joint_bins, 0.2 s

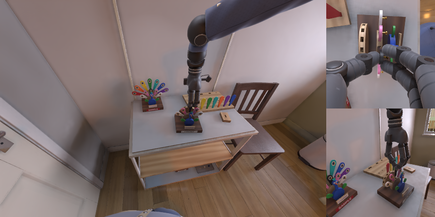R joints 136 20 -127 116 -60 32 -9, 651 -76 945, -3 -8 -100, -99 -14 4, 0, tips 0 -12 176, 15 12 177, -15 11 178. Torso joints 512. Base. Camera 139 9 1336, 74 12 -66, 15 -99 0

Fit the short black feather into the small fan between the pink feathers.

128 128 128 129 128 127 125 0 128 128 128 128 128 128 128 128 128 128 128 128 128
